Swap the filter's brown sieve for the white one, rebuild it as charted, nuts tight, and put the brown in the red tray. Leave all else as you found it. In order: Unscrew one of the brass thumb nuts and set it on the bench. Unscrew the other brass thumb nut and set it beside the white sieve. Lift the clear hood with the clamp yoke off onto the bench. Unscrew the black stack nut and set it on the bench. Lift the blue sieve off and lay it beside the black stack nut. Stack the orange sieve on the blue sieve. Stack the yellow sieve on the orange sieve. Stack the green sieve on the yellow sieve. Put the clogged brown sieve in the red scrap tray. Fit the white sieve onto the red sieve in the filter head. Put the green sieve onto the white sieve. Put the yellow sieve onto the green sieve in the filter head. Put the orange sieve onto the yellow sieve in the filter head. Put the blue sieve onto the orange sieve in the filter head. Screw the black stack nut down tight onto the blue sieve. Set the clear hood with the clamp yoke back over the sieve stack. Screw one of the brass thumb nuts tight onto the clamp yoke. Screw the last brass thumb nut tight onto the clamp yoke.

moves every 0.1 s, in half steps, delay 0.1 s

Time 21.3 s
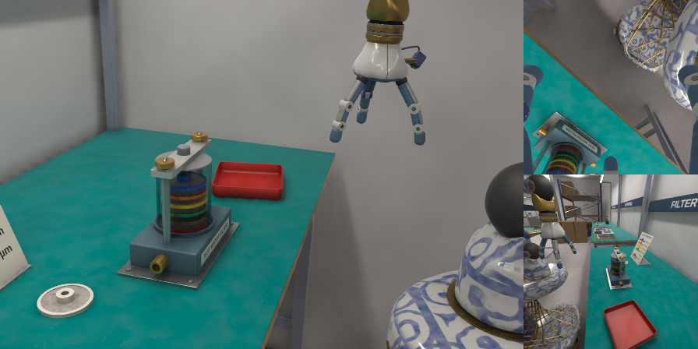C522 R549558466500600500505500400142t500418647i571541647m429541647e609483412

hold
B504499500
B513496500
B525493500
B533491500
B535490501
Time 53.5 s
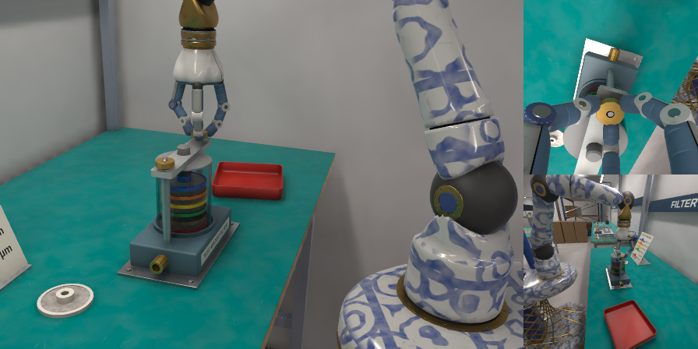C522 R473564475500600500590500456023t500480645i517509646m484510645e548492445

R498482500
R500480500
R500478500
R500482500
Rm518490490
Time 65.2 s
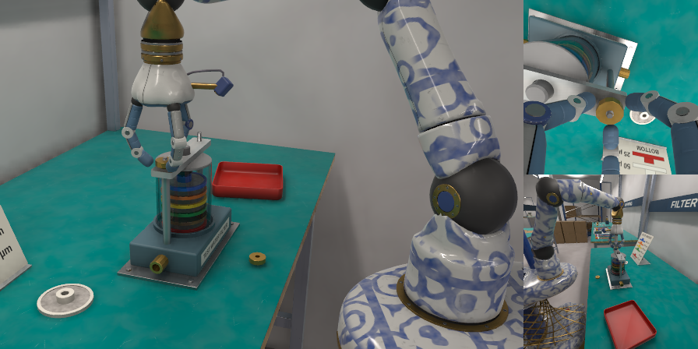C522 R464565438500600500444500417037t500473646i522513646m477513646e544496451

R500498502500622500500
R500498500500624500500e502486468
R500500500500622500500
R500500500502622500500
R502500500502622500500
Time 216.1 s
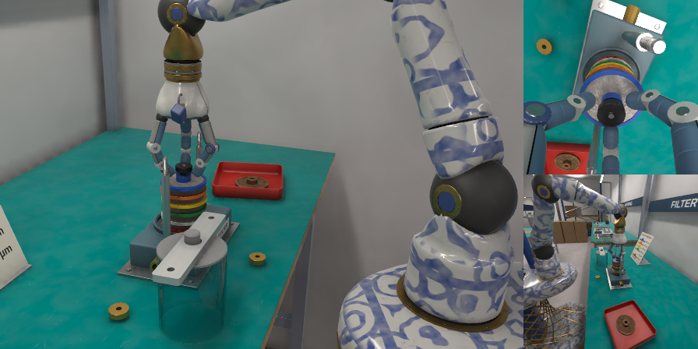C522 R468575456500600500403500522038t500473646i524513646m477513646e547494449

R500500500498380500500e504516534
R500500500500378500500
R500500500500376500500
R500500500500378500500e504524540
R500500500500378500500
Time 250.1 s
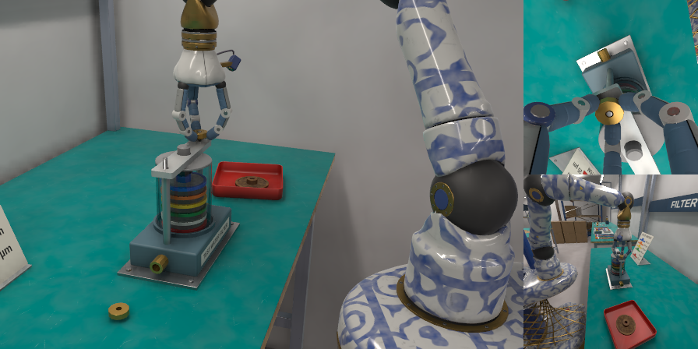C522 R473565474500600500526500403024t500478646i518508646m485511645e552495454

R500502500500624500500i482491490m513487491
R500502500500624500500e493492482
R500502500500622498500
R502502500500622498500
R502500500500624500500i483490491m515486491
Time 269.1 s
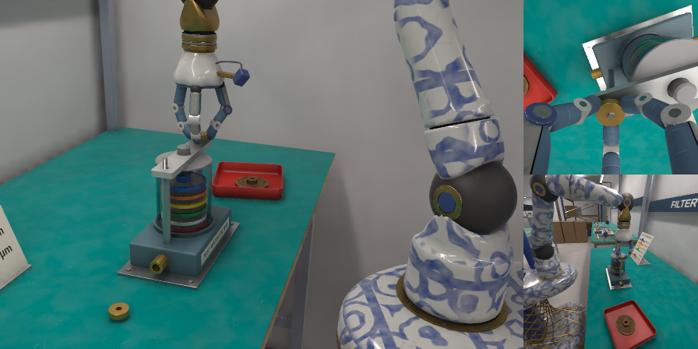C522 R473566474500600500407500463023t500480645i517510645m483510645e548492446

R500496498500622500500
R500496500500624500500
R502498498500622500500
R502498498500620500500
R500496498500622498500
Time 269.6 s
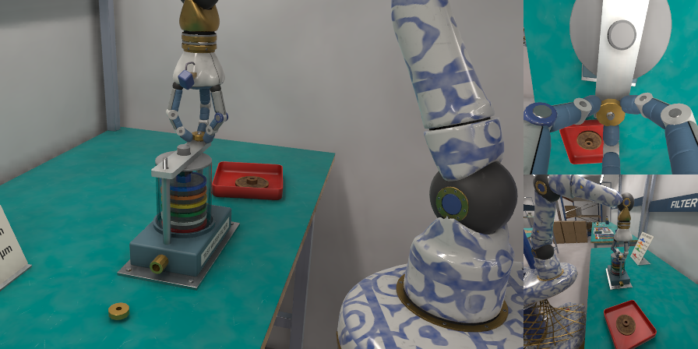C522 R473566474500600500427500568023t500480645i517510645m483511645e546491441

R500496498500622498500
R502498498502622500500e497498490
R502496498502622500500
R502496498500622500500
R500496498500624500500
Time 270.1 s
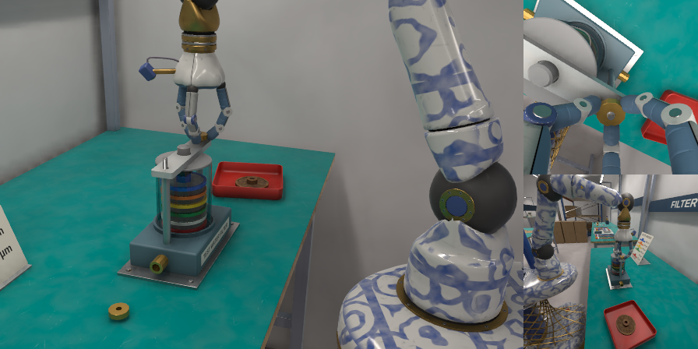C522 R473566474500600500529500596023t500480645i517510646m484511645e544491438

R500496498502622500500
R500496498502612500500t500507497i491494496m508494496
R500496500500594500500t500501500i499500500m501500500
R500496500500548500500t500499500i501501500m499500500
R500498500500484500500t500499500m498500500
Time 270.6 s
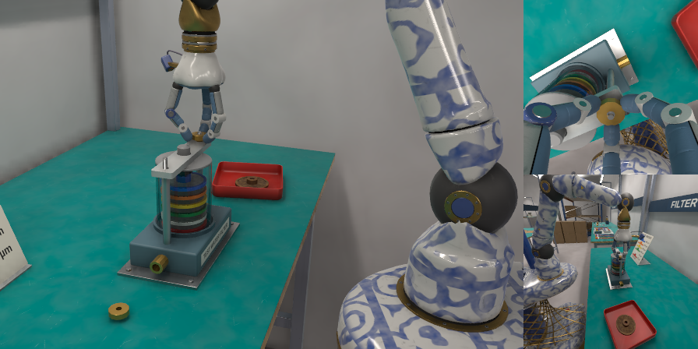C522 R473566474500600500597500524025t500479646i518510646m483511646e542490434

R502498500500430500500t500498499i501501499m498500499e507500512
R502498500500396500500t500498499i501501499m498501499
R500498500500382500500t500498500i502500500
R498498498500378500500t500499500m499501500
R500500500498376500500t500498501i502501501m498501501
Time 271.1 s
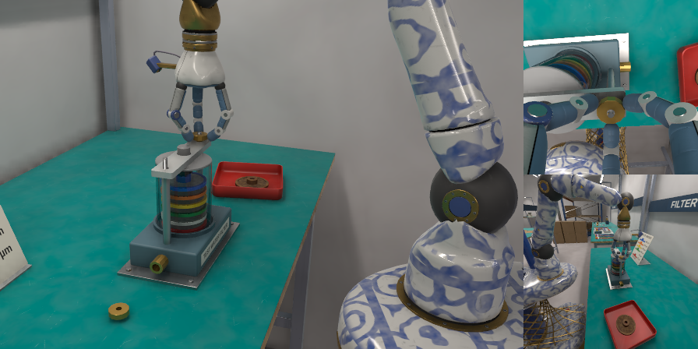C522 R473565474500600500566500575031t500477645i520512646m480512645e544490436

R500500500498378500500m498501501
R500500500500378500500t500498501i502501500m497501501
R500498500500378500500e509502519
R500498500500380500500t500498500i501501500
R500500502498378500500t500499500
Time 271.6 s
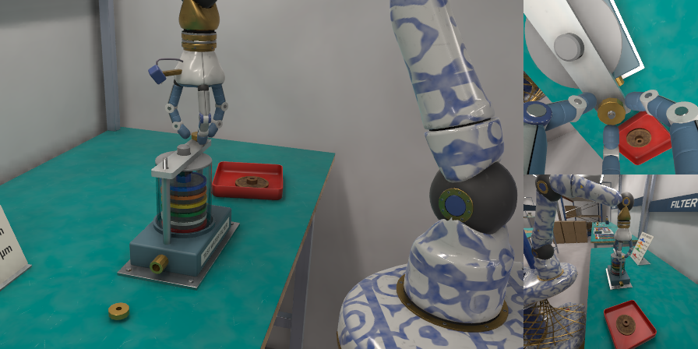C522 R473565474500600500451500587036t500474646i523513646m478513646e546491441

R500500498498378500500
R500500500500378500500
R502500500500378500500
R500500500500378500500e509506523
R500500500498378500500
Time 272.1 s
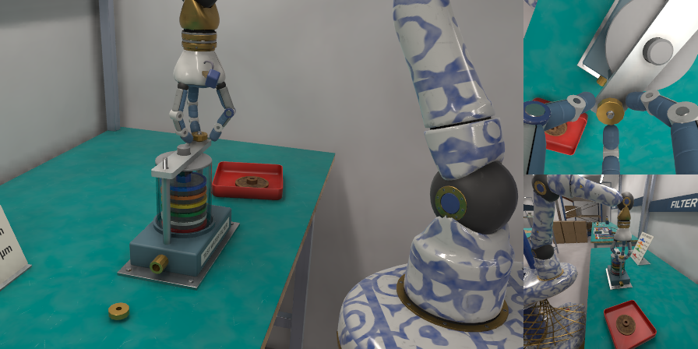C522 R473565474500600500400500505037t500473646i523513646m477513646e547491443

R500498500498378500500
R500500500500378500500
R500500500500378500500
R500500500500378500500
R500500500500378500500e510512529
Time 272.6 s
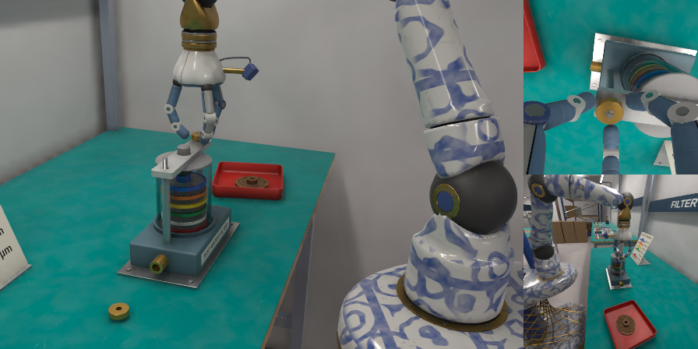C522 R473565474500600500462500407037t500473646i523513646m477513646e550493450

R500500500500378500500
R500500500498378500500
R500500500498388500500t500504500i496498500m503498500
R500502500500406500500
R500502500500436500500t500504500
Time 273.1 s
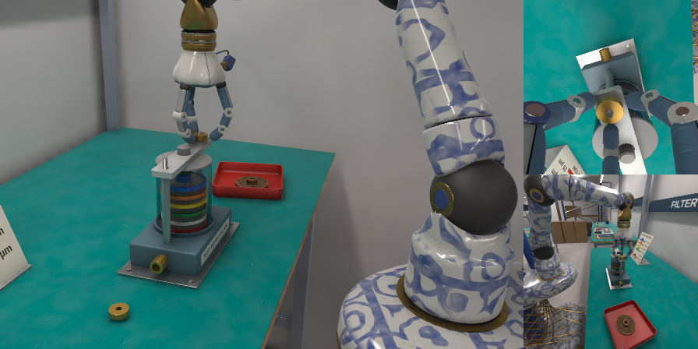C522 R473565474500600500556500417036t500474646i522513646m478513646e552496456

R500500500500470500500t500504500i496498500m503498500
Rt500504500i497498500m503498500
Rt500499500
R500500498t500503499i496497498m503498499
Rt500510496i488493494m511494495
R500500500500504500500t500517493i481489489m518490490
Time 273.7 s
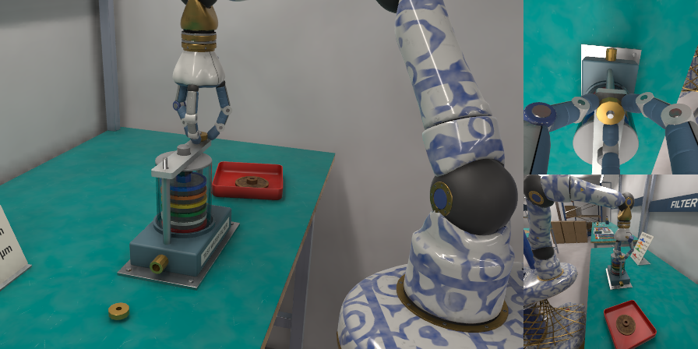C522 R473566474500600500578500437028t500477647i518511647m481511646e552497458

R500500500500530500500t500521489i476486484m523487485
R500498498500562500500i476485484m523487485
R500498498500592500500t500514493i482490490m516490491
R500498500500612500500m515489491e493488478
R500498500502620500500t500516492i479489488m517487489
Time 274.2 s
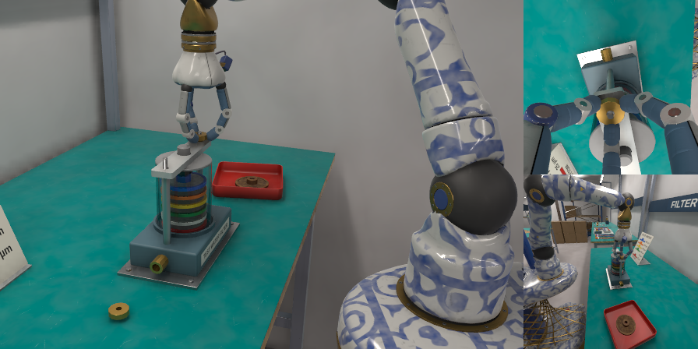C522 R473566474500600500537500407023t500480646i517509646m484511645e551495453

R500498500502622500500t500519490i476488485m520486487
R500498500500622500500t500520489i475487484m521486486
R500498500500624500500t500520490
R500498500500622500500e493494484
R502498498502622500500
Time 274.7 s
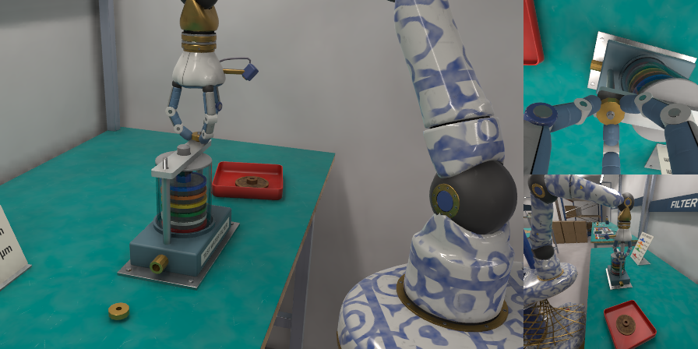C522 R473566474500600500432500426023t500480646i517509645m484510645e549493447

R502498498500622500500
R500498498500622500500
R500498500500622500500
R500498498500620498500
R500498498500622498500e495498488
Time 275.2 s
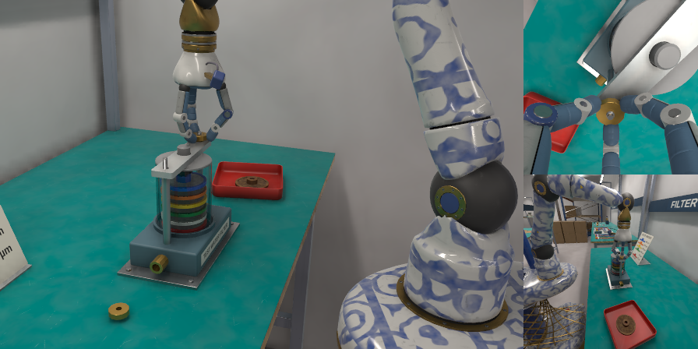C522 R473566475500600500402500518023t500480646i517510645m483510645e547491443

R500498498502622500500
R500498498502622500500
R500498498500622500500
R500498500500622500500
R500498498502620500500
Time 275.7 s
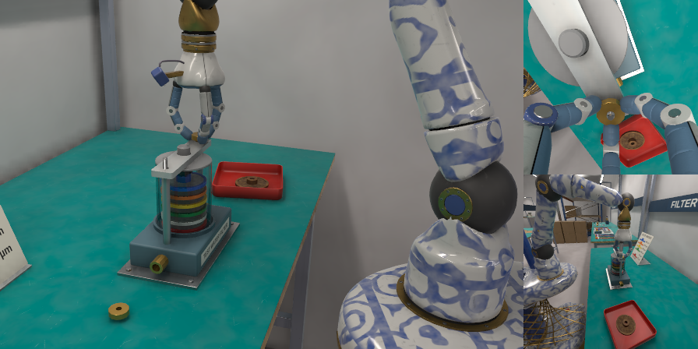C522 R473566475500600500473500596023t500481646i517510645m483510645e545491439

R500496498502622500500i476487485m521484486e497500490
R500496498500624500500
R500498500500624500500
R500498498502618500500
R500498498502604500500
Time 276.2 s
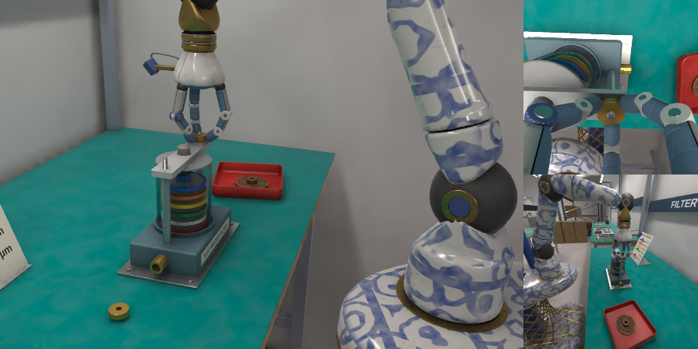C522 R473566474500600500582500558023t500481645i518508645m484512645e543491435

R500498500500586500500i473491484m519481486
R500498500500576500500i471493484m516479486
R500498500500566498500
R500496496500542498500i472498485m515475486
R500496496500516500500i472501486m513472485
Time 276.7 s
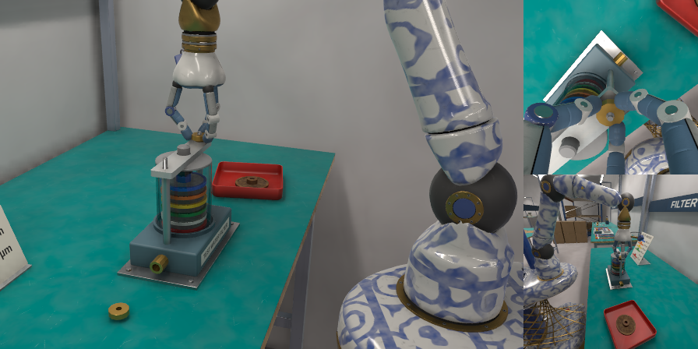C522 R473566475500600500600500491022t500481645i518502644m488517645e541491433

Rt501519490i471503486m512470485
hold
Rt501515493i477501490m511477489
R500496496500494500500t500505498i493500498m505493498
R500494496500486500500t500499500i501500500m500501500
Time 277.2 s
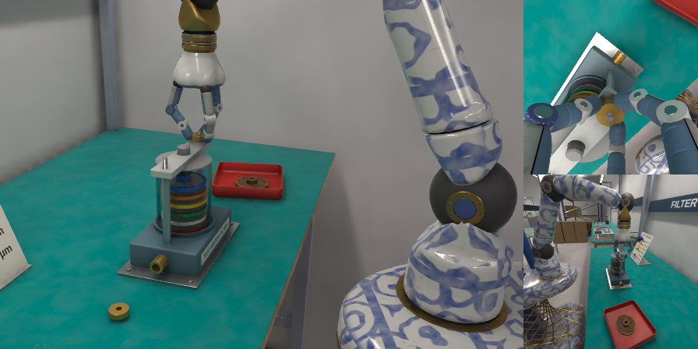C522 R473566475500600500599500488022t500481645i518502645m488516645e542491433

Rt500499500m499501500
Rt500498499i501501499m498500499
R500498498500498500500t500498500i500501499m497500500
Rt500495500i503505499m494501500
Ri504507500m493499501
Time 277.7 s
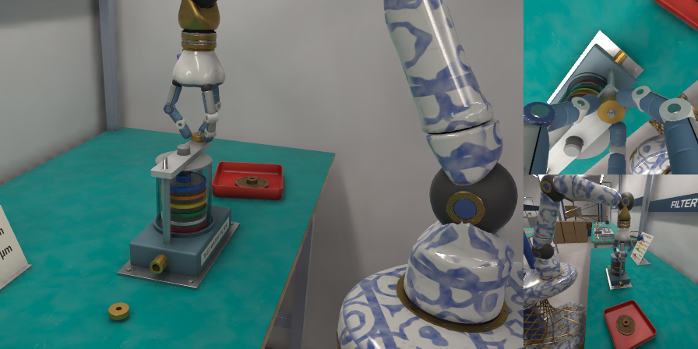C522 R472565474500600500600500494029t500478645i522503645m486518645e542490433

Rt500496501i505508501m493497501
R500492500i501508502m495497502
R500480500i499505501m496498501
R500466500t500499500
R500454498500496500500m499499500
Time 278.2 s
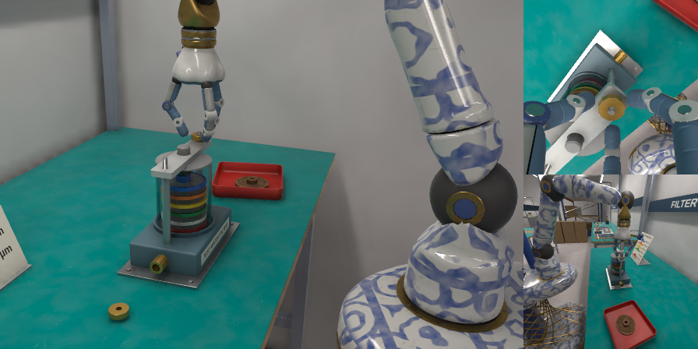C522 R473563474500600500600500494039t500473647i525514646m477515647e542490433

R495462484500480500500
R490480465500460500500
R481492437500432500500e506494492
R473496412500408500500
R468500392500392500500
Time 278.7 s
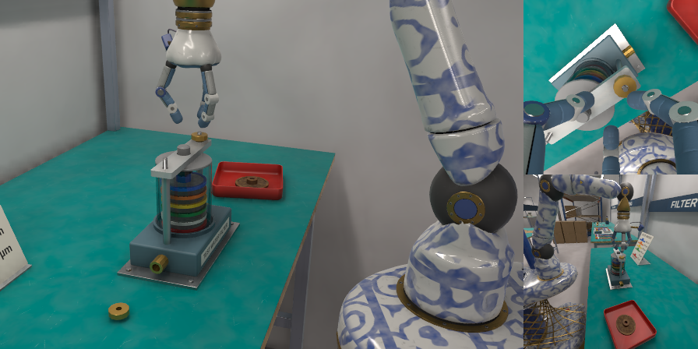C522 R470556464500600500595500532040t500472646i524514646m476514647e544489430

R462502380498388498500
R461500376498386500500
R461502374498384500500
R463518374498386500500
R461542376498386500500
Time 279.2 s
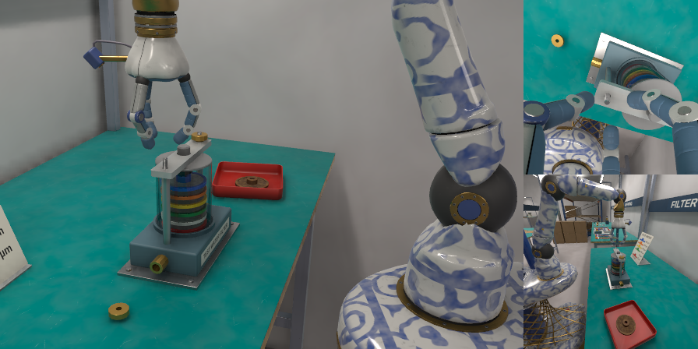C522 R460557432500600501520499598040t500472646i524514646m476514647e540490425

R464572386498384500500e456520498
R469594402498386500500e452526503
R478608429498388500500e453530510
R487612451498392502500e457532516
R495612476498410502500
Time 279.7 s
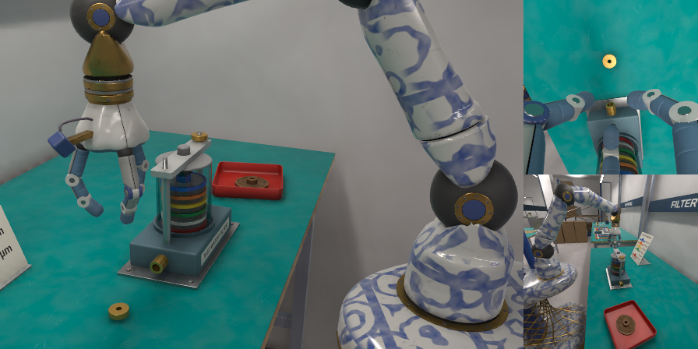C522 R452576408501600501432500574040t500472646i524514646m476514647e529495424

R498606492498432500500
R500584500498460500500
R502556502498484500500
R502528502
R500510502500500502500
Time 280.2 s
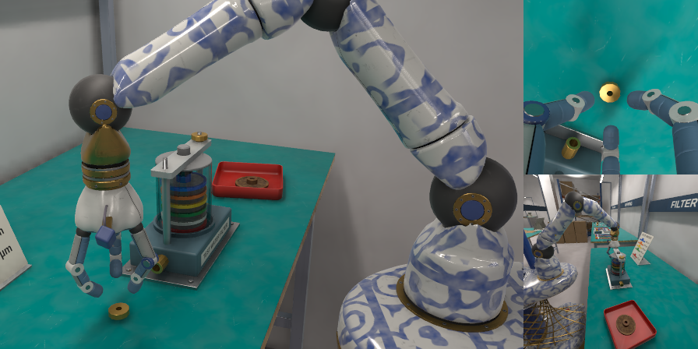C522 R451601405501600500404501529040t500472646i524514646m476514647e521503428

hold
hold
R502512502
R502526504
R502538502
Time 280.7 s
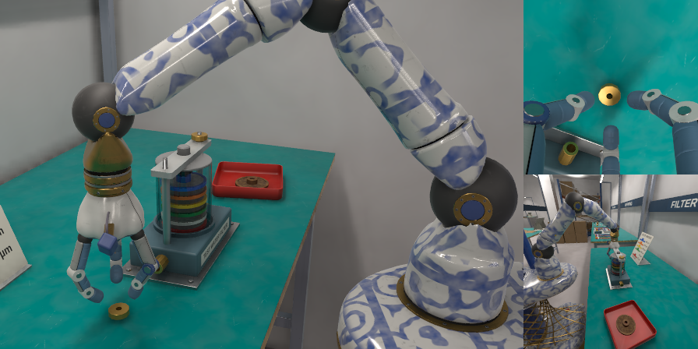C522 R451603405500600500404500529040t500472646i524514646m476514647e520503428

R500542500t500502500i498499500m502498500
R500532500t500505500i496498500m504497500
R500520500
Rt500505500i496498500m504498500
Rt500505500i496498500m504498500
